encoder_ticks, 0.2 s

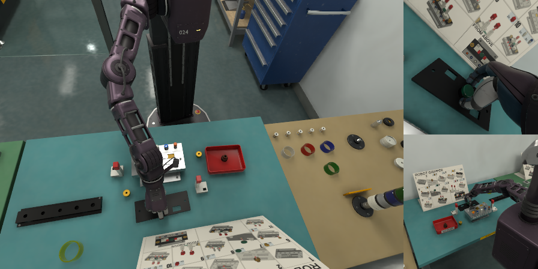R joints 79 33 -112 45 80 -30 36, 672 -292 28, 0 1 -100, 99 -14 0, 35, tips 12 15 105, 20 62 105, 5 63 105, -9 34 55, -18 33 50. Torso joints 692. Base. Camera 831 -291 749, -45 28 -85, 37 92 10
2941,2424,778,2565,2963,1706,2455,35,12,15,105,20,62,105,5,63,105,-9,34,55,-18,33,50,692,0,0,2048

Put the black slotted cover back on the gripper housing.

2928,2418,781,2551,2960,1719,2450,27,12,19,105,20,59,105,5,58,105,-9,34,55,-18,34,49,692,0,0,2048
